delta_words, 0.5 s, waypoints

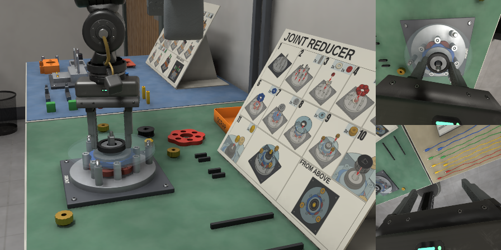R -12 28 308, 0 100 0, 16 0 -99, 110. L -142 321 794, 1 100 0, -100 1 -6, 52. Base. Camera 398, 0 34 94, 100 -1 0

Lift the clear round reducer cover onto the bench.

R right 0 L right 4 up 49 near 10 tipaway 0 close 10 B500500500
